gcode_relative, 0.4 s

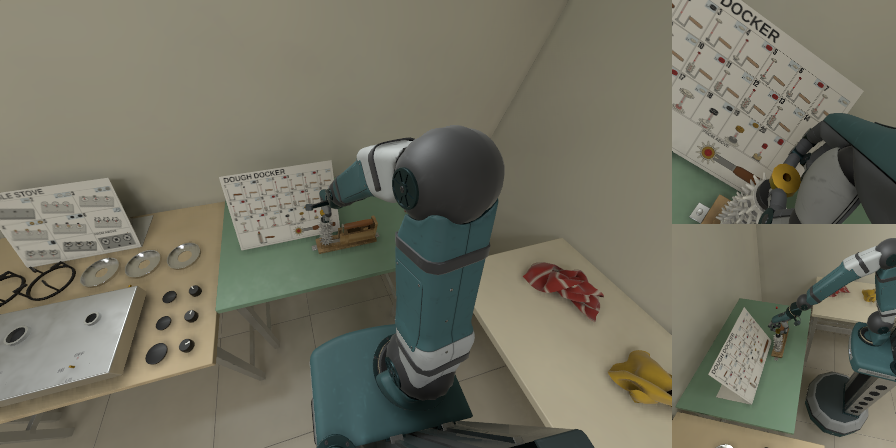R 549 109 191, 0 14 -99, 100 -1 0, 14, tips 17 27 106, 17 66 108, 6 45 62. Base. Head -10 50. Camera 16 160 778, 63 -11 -77, -17 -98 0

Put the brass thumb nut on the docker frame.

G91 G1 X0.4 Y-0.5 Z-3.0 A0.0 B0.0 C0.0 S0.0
M100 (thumb) -1.6 -3.6 1.2
M100 (index) -0.4 3.2 2.7
M100 (middle) 0.0 -1.0 1.6
